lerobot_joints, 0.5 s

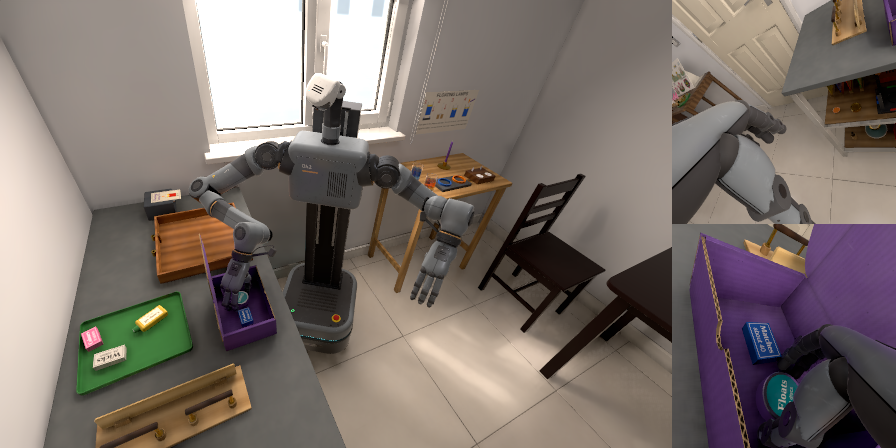R joints 21 60 -44 130 21 -81 75, 510 -198 21, -1 0 -100, 98 -20 -1, 63, tips 17 7 124, 27 86 125, 6 87 125, -13 40 66. L joints 2 61 21 130 72 -89 10, 481 358 202, 0 0 -100, -94 34 0, 96, tips 17 13 122, 29 -106 123, 6 -107 125, -18 -107 121. Torso joints 564. Base. Camera 1098 133 860, -78 -6 -62, -14 99 9
{"right_j1.pos": 20.6, "right_j2.pos": 60.0, "right_j3.pos": -44.3, "right_j4.pos": 129.5, "right_j5.pos": 20.5, "right_j6.pos": -81.3, "right_j7.pos": 75.2, "right_grip.pos": 65, "right_thumb_x.pos": 16.8, "right_thumb_y.pos": 7.0, "right_thumb_z.pos": 123.7, "right_index_x.pos": 27.1, "right_index_y.pos": 86.0, "right_index_z.pos": 124.8, "right_middle_x.pos": 5.6, "right_middle_y.pos": 86.7, "right_middle_z.pos": 124.9, "right_ring_x.pos": -13.1, "right_ring_y.pos": 40.1, "right_ring_z.pos": 66.4, "left_j1.pos": 1.8, "left_j2.pos": 60.9, "left_j3.pos": 21.3, "left_j4.pos": 129.9, "left_j5.pos": 72.3, "left_j6.pos": -88.5, "left_j7.pos": 9.8, "left_grip.pos": 100, "left_thumb_x.pos": 16.9, "left_thumb_y.pos": 12.7, "left_thumb_z.pos": 121.9, "left_index_x.pos": 29.1, "left_index_y.pos": -106.0, "left_index_z.pos": 123.5, "left_middle_x.pos": 5.6, "left_middle_y.pos": -107.0, "left_middle_z.pos": 124.6, "left_ring_x.pos": -18.0, "left_ring_y.pos": -107.0, "left_ring_z.pos": 121.0, "t1.pos": 564.3, "forward.pos": 0.0, "left.pos": 0.0, "turn_left.pos": 0.0}

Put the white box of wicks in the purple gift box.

{"right_j1.pos": 28.6, "right_j2.pos": 62.9, "right_j3.pos": -36.2, "right_j4.pos": 135.2, "right_j5.pos": 34.6, "right_j6.pos": -91.1, "right_j7.pos": 71.3, "right_grip.pos": 61, "right_thumb_x.pos": 16.8, "right_thumb_y.pos": 9.1, "right_thumb_z.pos": 123.7, "right_index_x.pos": 27.1, "right_index_y.pos": 85.0, "right_index_z.pos": 124.8, "right_middle_x.pos": 5.6, "right_middle_y.pos": 84.7, "right_middle_z.pos": 124.9, "right_ring_x.pos": -13.2, "right_ring_y.pos": 40.4, "right_ring_z.pos": 66.1, "left_j1.pos": 1.8, "left_j2.pos": 60.9, "left_j3.pos": 21.2, "left_j4.pos": 129.9, "left_j5.pos": 72.3, "left_j6.pos": -88.4, "left_j7.pos": 9.7, "left_grip.pos": 100, "left_thumb_x.pos": 16.8, "left_thumb_y.pos": 12.6, "left_thumb_z.pos": 122.0, "left_index_x.pos": 29.1, "left_index_y.pos": -106.0, "left_index_z.pos": 123.5, "left_middle_x.pos": 5.6, "left_middle_y.pos": -106.9, "left_middle_z.pos": 124.6, "left_ring_x.pos": -18.0, "left_ring_y.pos": -107.0, "left_ring_z.pos": 121.0, "t1.pos": 564.7, "forward.pos": -0.1, "left.pos": 0.0, "turn_left.pos": 0.0}
